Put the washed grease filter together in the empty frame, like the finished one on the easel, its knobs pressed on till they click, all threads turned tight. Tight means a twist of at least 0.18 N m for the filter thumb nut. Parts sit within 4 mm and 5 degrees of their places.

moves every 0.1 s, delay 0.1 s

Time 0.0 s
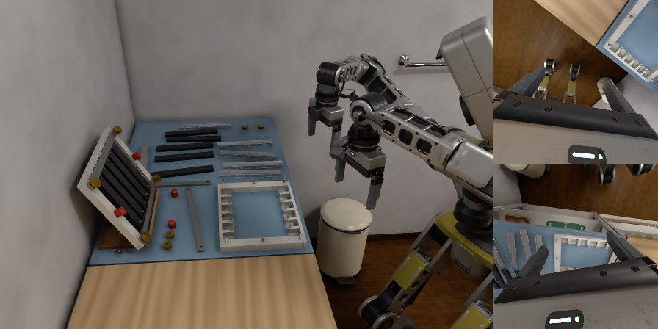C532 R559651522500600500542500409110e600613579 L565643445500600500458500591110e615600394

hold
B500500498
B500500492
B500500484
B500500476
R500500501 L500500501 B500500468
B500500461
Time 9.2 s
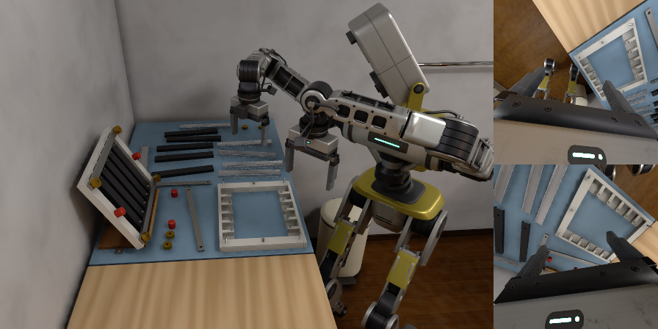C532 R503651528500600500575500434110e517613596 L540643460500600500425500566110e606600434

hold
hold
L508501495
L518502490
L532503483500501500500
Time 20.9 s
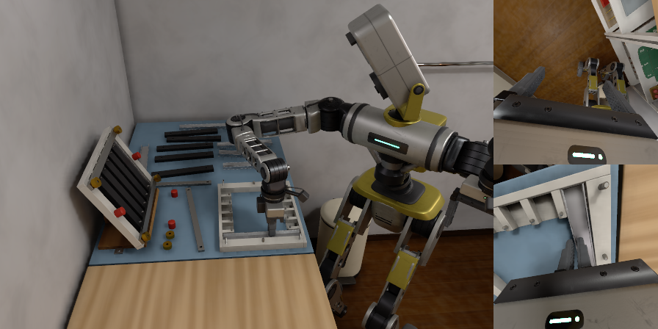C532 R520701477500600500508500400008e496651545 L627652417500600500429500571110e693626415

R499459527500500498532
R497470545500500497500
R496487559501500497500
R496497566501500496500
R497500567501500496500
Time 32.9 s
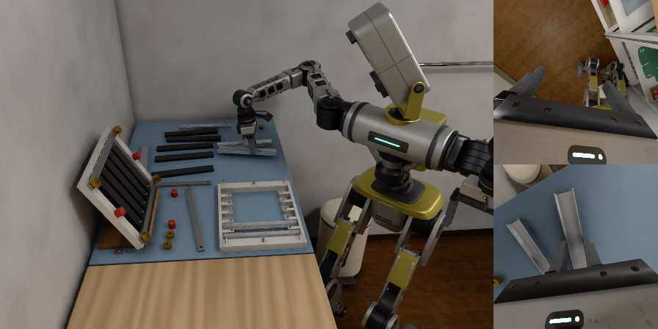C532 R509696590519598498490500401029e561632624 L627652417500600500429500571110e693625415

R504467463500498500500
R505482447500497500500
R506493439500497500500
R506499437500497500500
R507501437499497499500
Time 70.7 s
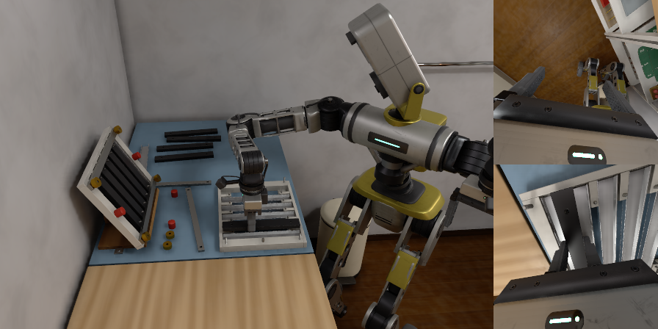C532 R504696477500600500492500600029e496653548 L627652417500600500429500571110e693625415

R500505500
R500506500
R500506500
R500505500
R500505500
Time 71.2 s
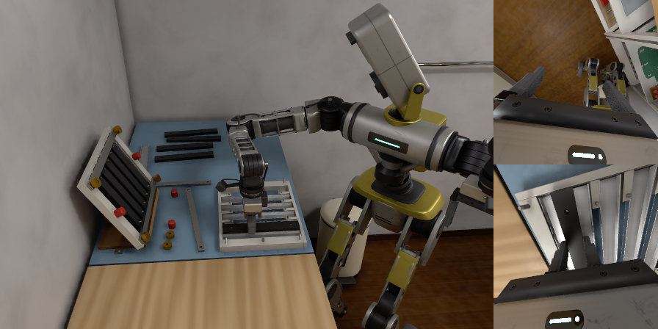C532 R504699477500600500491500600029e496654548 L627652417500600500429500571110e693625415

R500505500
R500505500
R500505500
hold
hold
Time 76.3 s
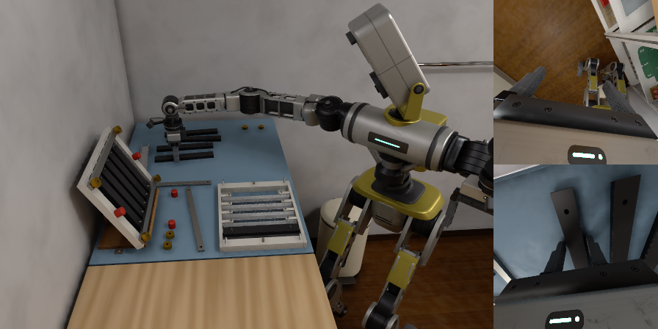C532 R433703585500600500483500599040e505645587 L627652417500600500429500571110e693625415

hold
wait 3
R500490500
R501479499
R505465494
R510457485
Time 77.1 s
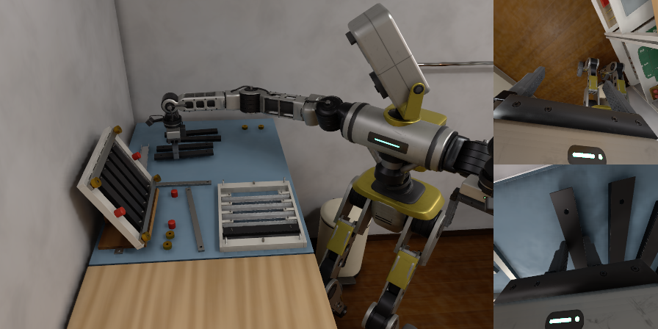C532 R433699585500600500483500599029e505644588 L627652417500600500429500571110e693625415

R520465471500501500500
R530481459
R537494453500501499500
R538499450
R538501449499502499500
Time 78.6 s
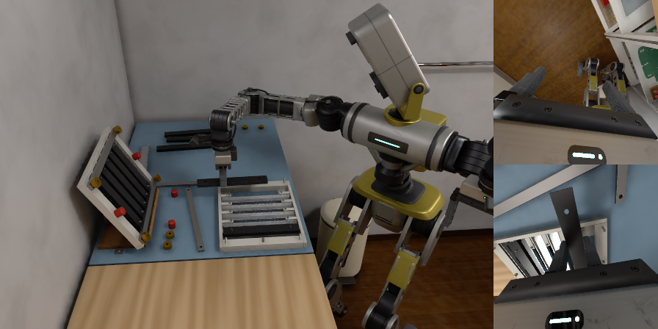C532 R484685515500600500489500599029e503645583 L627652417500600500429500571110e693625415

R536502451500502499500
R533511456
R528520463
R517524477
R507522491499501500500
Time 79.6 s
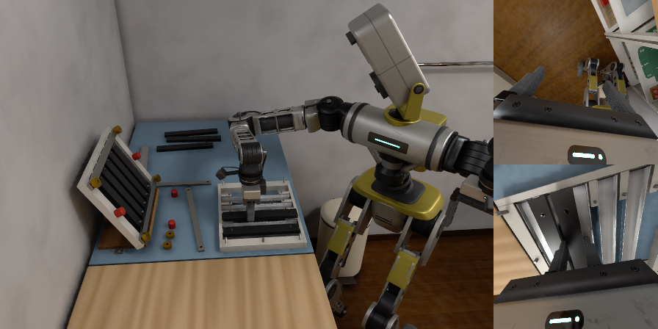C532 R504696488500600500492500600029e497656559 L627652417500600500429500571110e693626415

R499502500
R499504500
R500505500
R500505500
R500506500
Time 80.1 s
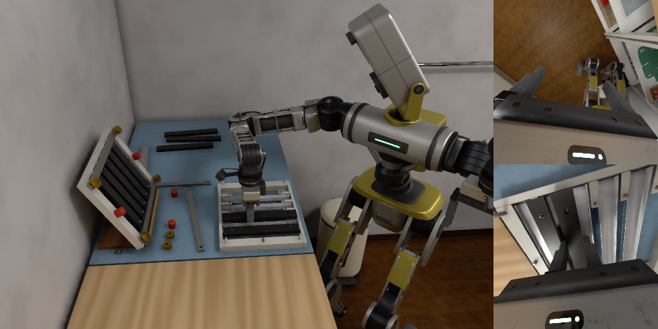C532 R504697488500600500492500600029e497656559 L627652417500600500429500571110e693626415

R500506500
R500505500
R500505500
R500505500
R500505500
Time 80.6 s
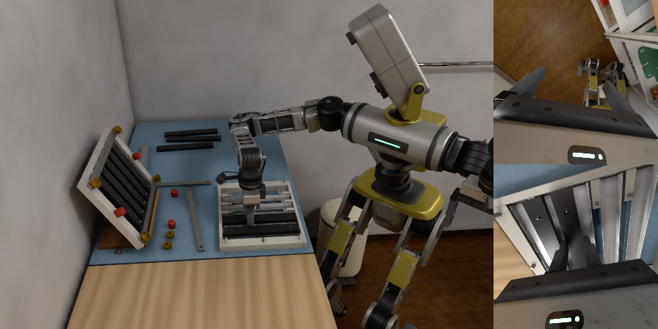C532 R504700488500600500492500600029e498657559 L627652417500600500429500571110e693626415

R500503500
hold
hold
R500501500500500500510
R500501500500500500505
hold
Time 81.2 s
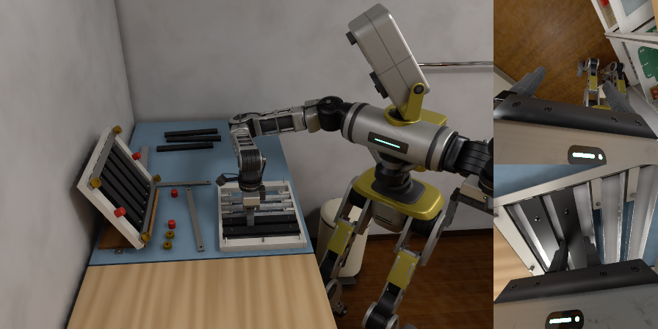C532 R504701488500600500492500600039e498658559 L627652417500600500429500571110e693626415

hold
R500494500
R500485500
R494473505500500501500
R485462512500500503500
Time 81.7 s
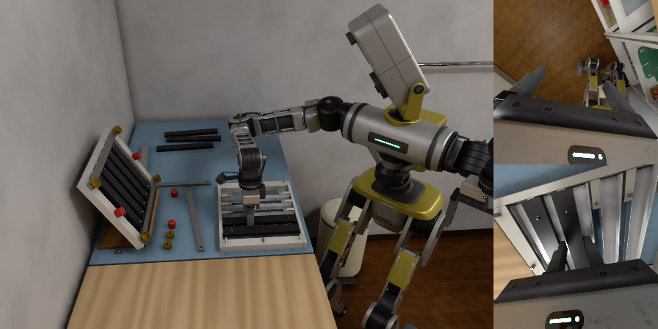C532 R504699488500600500492500600034e497657559 L627652417500600500429500571110e693626415

R473465523499500505540
R461480534499499508540
R453493541500499509540
R450498542500499509534
R450500541499499510500
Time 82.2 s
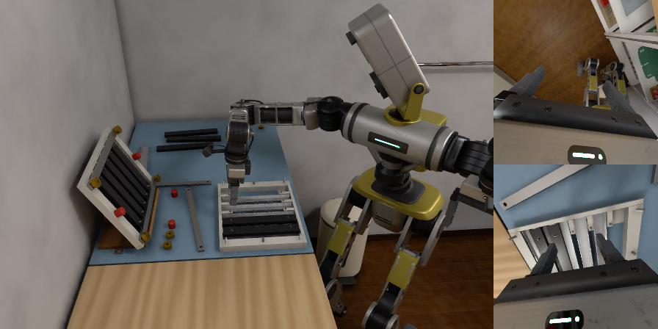C532 R488685502489599499491500600083e499649572 L627652417500600500429500571110e693626415

R451500542499499510500
R451499542499499510500
R451499541499499510500
R451499542499499510500
R451499542499499510500
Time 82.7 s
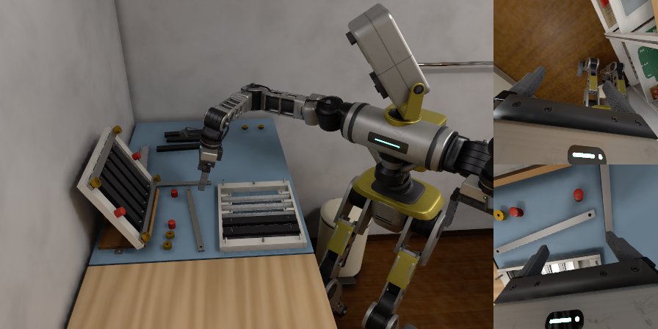C532 R461685524472596497489500599108e507642591 L627652417500600500429500571110e693626415

R451499542499499510500
R451499541499499510500
R451499541499499510500
R451499541499499510500
R451499541498499510500
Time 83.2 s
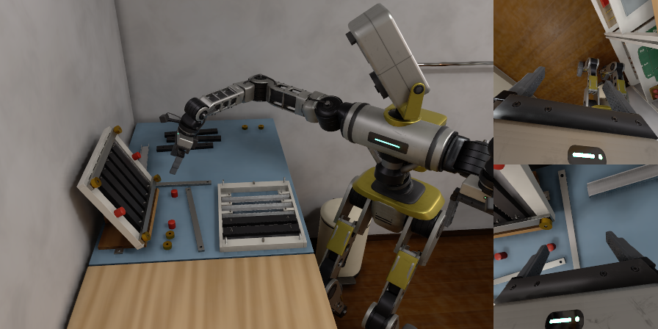C532 R435685547456589494487500599108e513637599 L627652417500600500429500571110e693626415

R451499541498499510500
R452500540499499510500
R454500538499499509500
R461500532498499508500
R472502522498499506500
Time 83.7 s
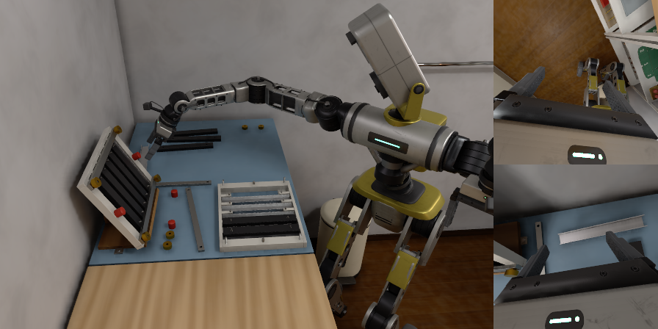C532 R409684569441580491485499599108e511639596 L627652417500600500429500571110e693626415

R483502511499500504500
R493502503
hold
hold
R500500499
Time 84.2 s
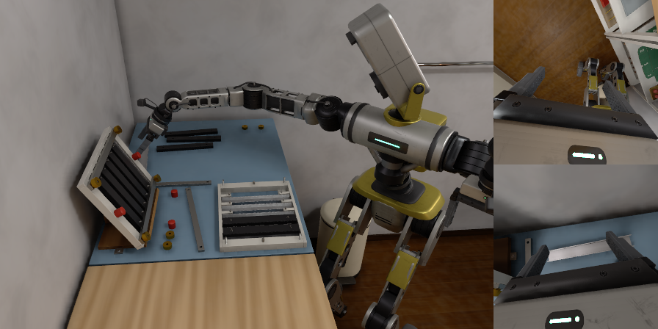C532 R401685576436576490484500599108e508642592 L627652417500600500429500571110e693626415

R500504499
R499510498
R499518499
R500525499
R501526500
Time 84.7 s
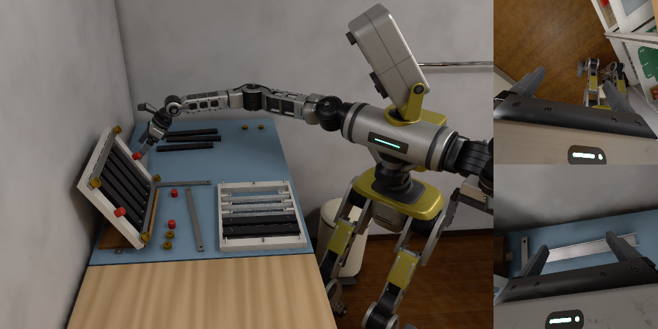C532 R401690576436576490484500599108e507643591 L627652417500600500429500571110e693626415

R500522500
R500514500
hold
hold
hold
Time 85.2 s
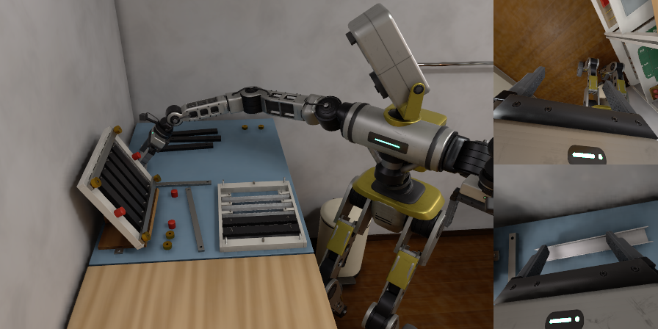C532 R401698576436576490484500599108e507645591 L627652417500600500429500571110e693626415

hold
R500501500
R500503500
R500505500
R500506500
R500506500
R500505500
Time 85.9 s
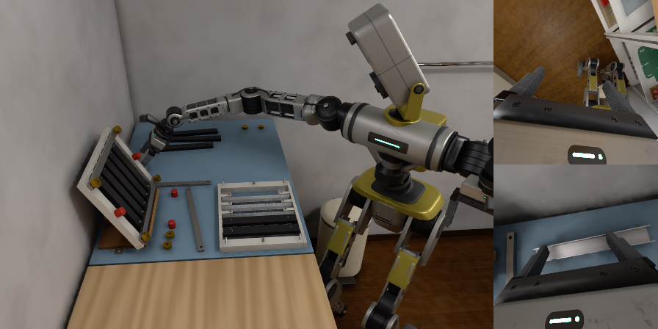C532 R401700576436576490484500599108e507646590 L627652417500600500429500571110e693626415

R500505500
R500505500
R500505500
R500505500
R500506500
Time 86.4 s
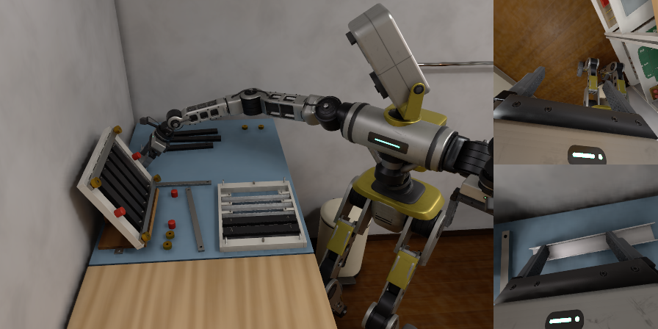C532 R401702576436576490484500599108e507646590 L627652417500600500429500571110e693626415

R500501500500500500500
R500501500500500499500
hold
hold
hold
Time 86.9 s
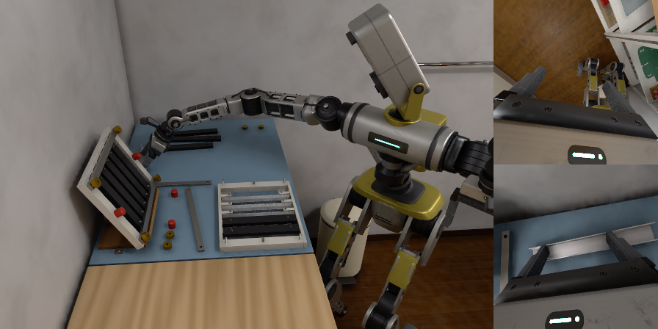C532 R401702576436576490484500599108e507646590 L627652417500600500429500571110e693626415

hold
R500504500500500499500
R501506500500499499500
R505507499500496499500
R511507498501491499500
R516507495501486498500
R520507494501483498500
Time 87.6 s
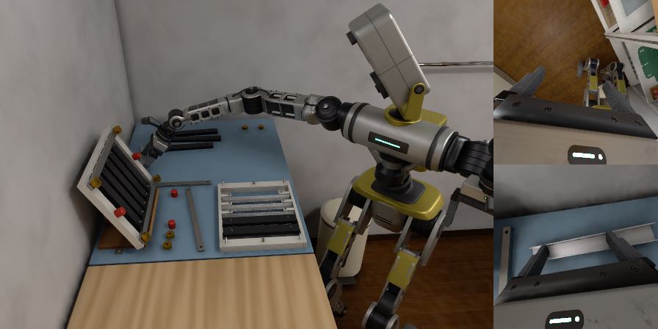C532 R403702576436576486479500598108e508645592 L627652417500600500429500571110e693625415

R522507493500481498500
R521506494500481498500
R518507494501483498500
R515507494501487499500
R510506496501492499500
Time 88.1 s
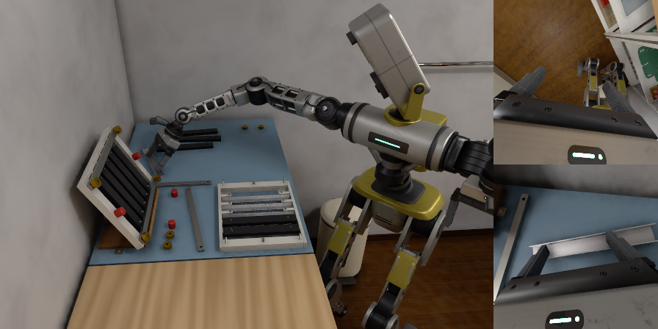C532 R412702573443576468452500587108e512639597 L627652417500600500429500571110e693626415

hold
R502506499501498498500
hold
hold
R502497499
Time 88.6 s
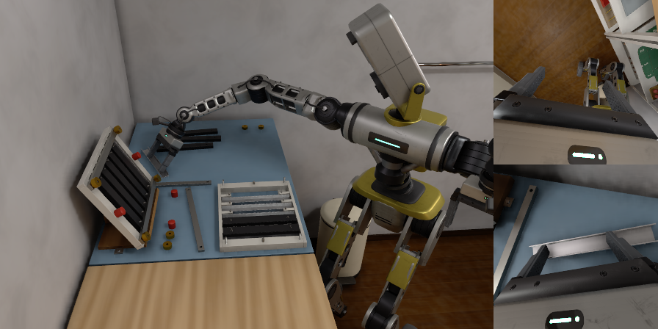C532 R414702573445576465446500584108e512637598 L627652417500600500429500571110e693626415

R502485499501498498500
R503464499501495498500
R507452497503490496460
R515462493509479491460
R522481492514468487460
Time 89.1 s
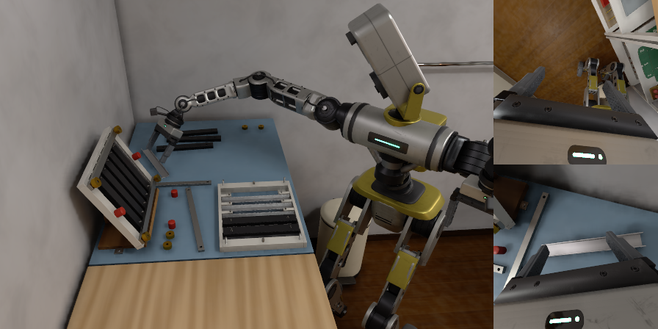C532 R416689572451579463440500580096e514634600 L627652417500600500429500571110e693626415

R524497493517464486460
R521503495519463488460
R515504495520463491484
R509502495521462493500
R502500497522462497500
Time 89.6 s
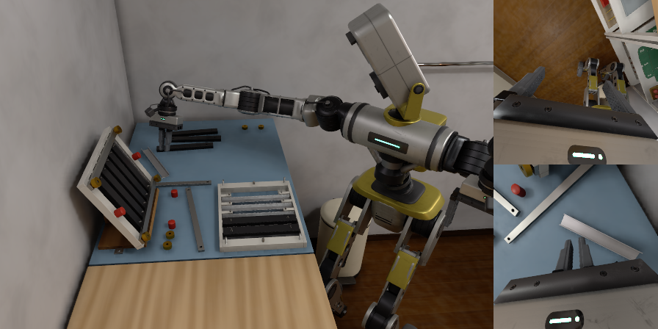C532 R427685569491596473404499529012e503645583 L627652417500600500429500571110e693626415

R497499498523462500500
R493500500522464503500
R490500500519467505500
R490500500514474505500
R493500500510482504500
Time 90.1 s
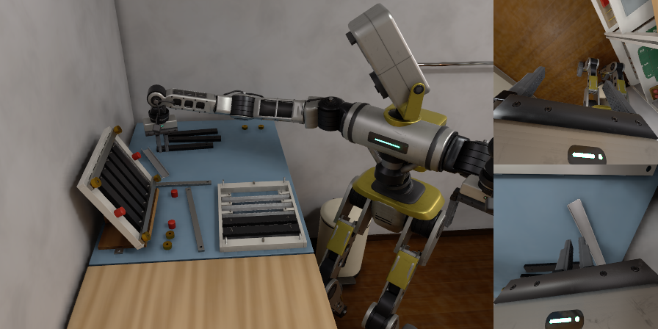C532 R425685568496599509407500464012e498643570 L627652417500600500429500571110e693625415

R496500500505491503500
hold
hold
R501510500
R501520499
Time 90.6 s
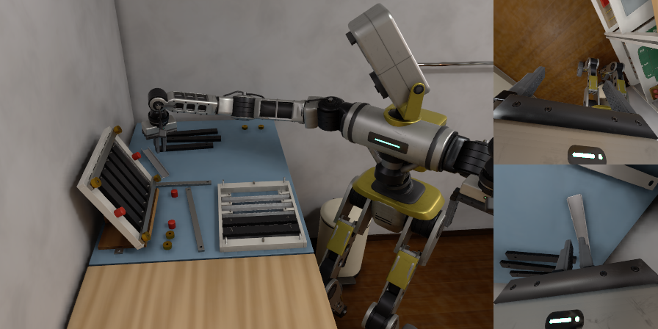C532 R423685568490598517414500448012e498644572 L627652417500600500429500571110e693626415

R501530499
R501534499
R501531500
R500523500
R500512500
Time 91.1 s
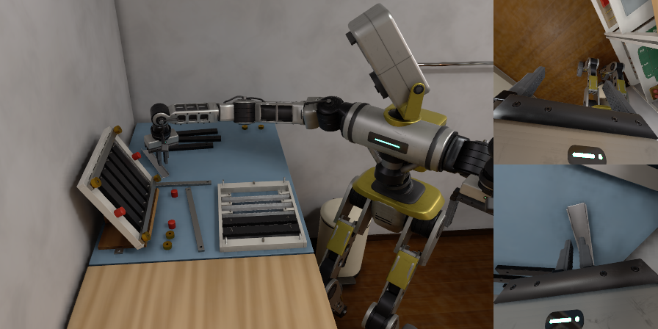C532 R423700568490598517414500449012e499649574 L627652417500600500429500571110e693626415

hold
hold
R500499500500500500488
R500500500
hold
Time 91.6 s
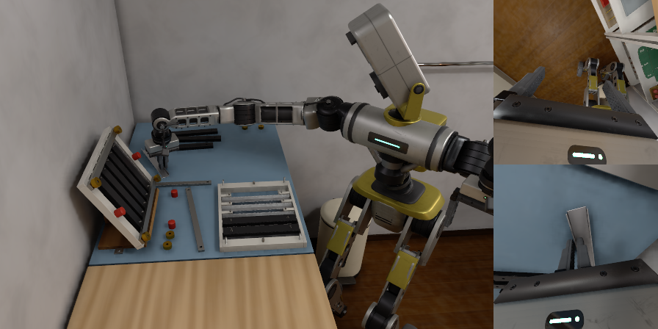C532 R423703568490598517414500449001e499650574 L627652417500600500429500571110e693626415

hold
R500490500
R501479500
R507464496500505500500
R515456491500512500500
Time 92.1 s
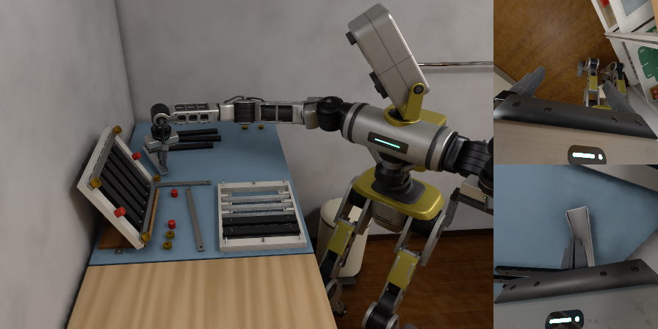C532 R424697568490598517414500449001e499649574 L627652417500600500429500571110e693626415

R528465483500523500500
R540482477500533500500
R546495473500538500500
R548499471500539500500
R548501471500539499500
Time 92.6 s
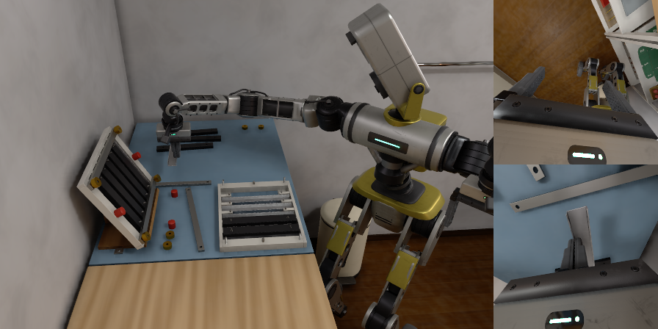C532 R442684557499598520400499499001e502646582 L627652417500600500429500571110e693626415

R548501471500539499500
R548501471500539499500
R548501470499538499500
R548501469499538499500
R548501469500539499500
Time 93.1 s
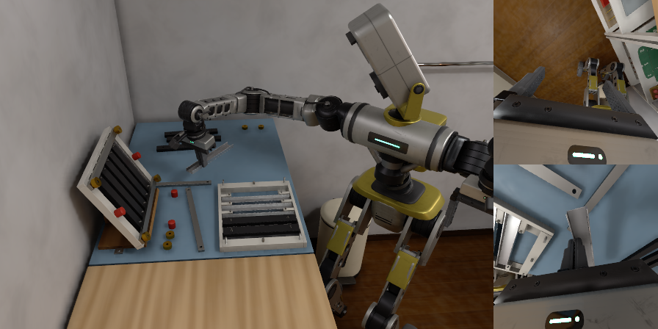C532 R467684541512598515423500564001e505645587 L627652417500600500429500571110e693625415

R547500469500539499500
R546502470499539499500
R543511472499536499500
R537520475500531499500
R523524484500519499500
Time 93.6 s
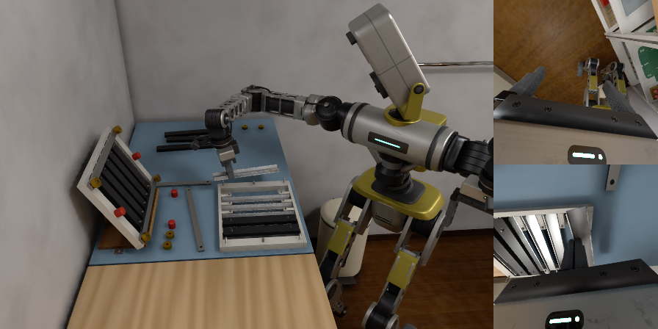C532 R490687526519598504480500598001e506644590 L627652417500600500429500571110e693625415

R510523492499508499500
R503514498
R501505500
hold
hold
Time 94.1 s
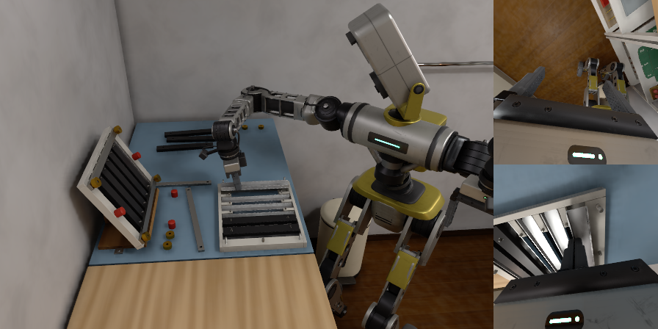C532 R495695523520598501492500600001e507645590 L627652417500600500429500571110e693626415

hold
R500502499
R499504499
R499506499
R500506500
R500506500
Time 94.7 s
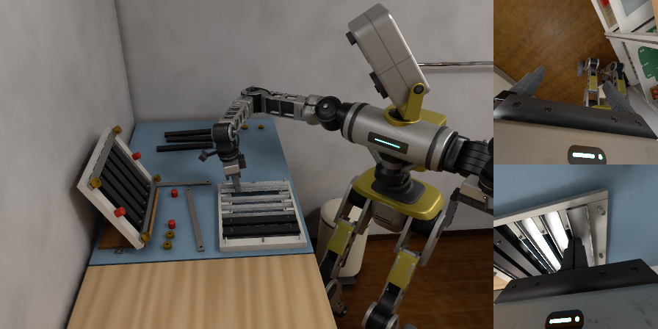C532 R494697523520598501492500600001e507645590 L627652417500600500429500571110e693626415

R500505500
R500505500
R500505500
R500506500
R500506500
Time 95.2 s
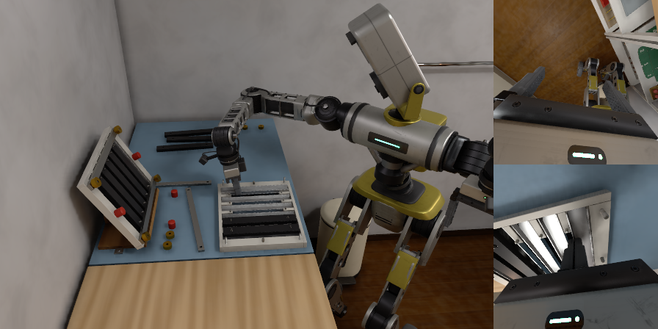C532 R495700523520598501492500600001e507646590 L627652417500600500429500571110e693626415

R500505500
R500505500
hold
hold
R500501500501500500510
